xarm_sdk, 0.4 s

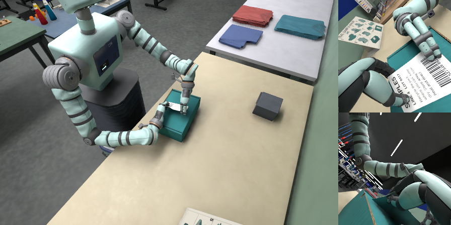R 437 -51 888, 9 86 -50, 5 49 87, 0, tips 13 36 103, 17 42 105, 6 44 104. L 525 -36 886, 0 0 -100, -24 97 0, 40, tips 13 -13 105, 18 -66 105, 3 -66 105. Base. Camera 690 -572 1579, -26 56 -79, 93 37 -4
right.set_servo_cartesian([437.0, -51.0, 887.7, 119.7, 0.2, 174.2])
right.set_gripper_position(0)
right.move_thumb(12.6, 35.8, 103.1)
right.move_index(17.2, 42.0, 104.7)
right.move_middle(5.8, 43.6, 104.5)
left.set_servo_cartesian([524.5, -36.3, 885.5, 179.8, -0.1, -165.9])
left.set_gripper_position(424)
left.move_thumb(13.1, -12.7, 104.8)
left.move_index(17.6, -65.5, 105.2)
left.move_middle(3.4, -65.5, 105.1)
base.move(0.0, 0.0, 0.0)

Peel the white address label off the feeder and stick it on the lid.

right.set_servo_cartesian([437.1, -50.4, 887.3, 119.9, 0.1, 174.2])
right.move_thumb(12.5, 34.8, 103.2)
right.move_index(17.2, 43.1, 104.7)
right.move_middle(5.4, 45.0, 104.9)
left.set_servo_cartesian([521.0, -35.2, 872.5, 180.0, -0.1, -165.9])
left.set_gripper_position(423)
left.move_thumb(13.1, -12.9, 104.8)
left.move_middle(3.4, -65.2, 105.3)
